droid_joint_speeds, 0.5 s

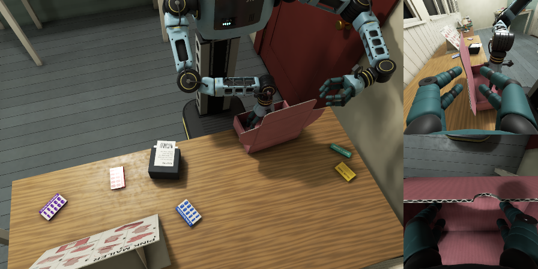R joints 47 7 -78 88 37 -88 -20, 418 54 39, 19 2 -98, -9 100 0, 100, tips 19 -58 131, 19 58 131, -19 58 131, -19 -57 131. L joints 54 68 -61 83 152 -73 -14, 493 237 273, 5 -95 -30, -98 0 -19, 29, tips 19 23 131, 19 -23 131, -19 -23 131, -19 23 131. Torso joints 738. Base. Camera 1014 -391 1140, -48 13 -87, 26 97 0

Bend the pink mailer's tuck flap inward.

[-0.03, -0.02, -0.03, -0.08, -0.04, 0.07, 0.00, 0.10, 0.000, 0.000, 0.000, 0.000, 0.000, 0.000, 0.000, 0.000, 0.000, 0.000, 0.000, 0.000, -0.28, -0.24, 0.36, 0.10, -0.16, 0.20, 0.42, 0.86, 0.000, -0.011, -0.001, 0.000, 0.011, -0.001, 0.000, 0.011, -0.001, 0.000, -0.010, -0.001, -0.001, 0.000, 0.000, 0.000]
